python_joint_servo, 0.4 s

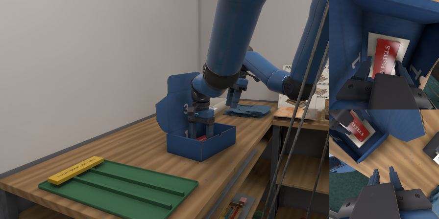R joints 22 12 104 12 -110 -82, 501 -338 147, 16 15 -98, 90 -44 8, 30. L joints -40 35 49 0 -84 -45, 505 -137 38, 0 0 -100, -100 -9 0, 67. Torso joints 781. Base. Camera -187 681 394, 72 -66 -21, -68 -74 -3
right.servo_j([0.382, 0.214, 1.811, 0.211, -1.922, -1.426])
right.gripper.move(0.030)
left.servo_j([-0.692, 0.616, 0.851, 0.001, -1.465, -0.784])
left.gripper.move(0.067)
torso.move(0.781)
base.move(0.000, 0.000, 0.000)

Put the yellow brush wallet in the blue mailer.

right.servo_j([0.382, 0.214, 1.812, 0.211, -1.922, -1.426])
left.servo_j([-0.674, 0.558, 1.194, 0.001, -1.750, -0.802])
